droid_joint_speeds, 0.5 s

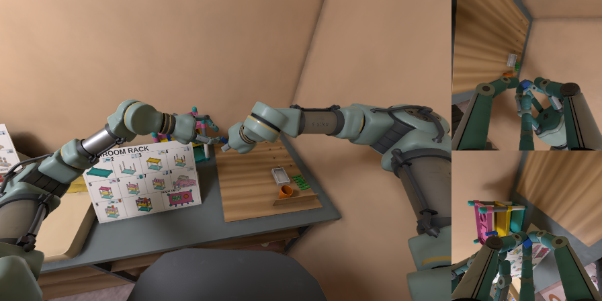R joints 93 27 -89 119 -150 90 62, 536 -5 300, 57 29 -77, -80 -5 -60, 7, tips 0 -9 146, 10 6 146, -12 8 146. L joints 65 44 -55 113 -115 63 17, 545 59 331, 37 -77 -52, 72 -11 68, 30, tips 0 23 147, 20 -12 147, -20 -12 147. Torso joints 483. Base. Head 2 43. Camera 110 4 673, 73 2 -69, 3 -100 0

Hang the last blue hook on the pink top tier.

[-0.02, -0.01, -0.01, -0.01, -0.04, -0.01, 0.01, 1.00, 0.000, 0.000, 0.000, 0.000, 0.000, 0.000, 0.000, -0.003, 0.000, 0.00, 0.00, 0.00, 0.00, 0.00, 0.00, 0.00, 0.79, 0.000, 0.000, 0.000, 0.000, 0.000, 0.000, 0.000, 0.000, 0.000, 0.000, 0.000, 0.000, 0.000, 0.00, 0.00]
